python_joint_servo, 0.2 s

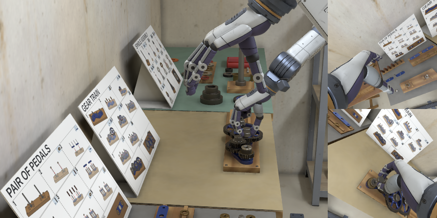R joints 61 89 -90 139 33 -51 65, 390 -310 119, 0 0 -100, 100 9 0, 17, tips 15 32 124, 24 63 125, 7 63 125, -10 43 56, -22 41 51. L joints 100 75 -57 119 88 -100 42, 440 337 458, 0 0 -100, -100 0 0, 96, tips 15 12 123, 21 -106 124, 4 -106 125, -13 -107 122, -28 -104 102. Torso joints 751. Base. Camera 422 1222 727, 13 -93 -33, -99 -14 -2
right.servo_j([1.072, 1.562, -1.567, 2.422, 0.571, -0.884, 1.139])
right.gripper.move(0.017)
right.move_thumb(0.015, 0.032, 0.124)
right.move_index(0.024, 0.063, 0.125)
right.move_middle(0.007, 0.063, 0.125)
right.move_ring(-0.010, 0.043, 0.056)
right.move_little(-0.022, 0.041, 0.051)
left.servo_j([1.752, 1.306, -0.986, 2.079, 1.533, -1.745, 0.736])
left.gripper.move(0.096)
left.move_thumb(0.015, 0.012, 0.123)
left.move_index(0.021, -0.106, 0.124)
left.move_middle(0.004, -0.106, 0.125)
left.move_ring(-0.013, -0.107, 0.122)
left.move_little(-0.028, -0.104, 0.102)
torso.move(0.751)
base.move(0.000, 0.000, 0.000)

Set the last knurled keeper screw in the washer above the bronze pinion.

right.servo_j([1.046, 1.550, -1.584, 2.405, 0.519, -0.864, 1.168])
right.gripper.move(0.002)
right.move_thumb(0.017, 0.046, 0.119)
right.move_index(0.022, 0.054, 0.122)
right.move_middle(0.006, 0.056, 0.122)
right.move_little(-0.021, 0.041, 0.052)
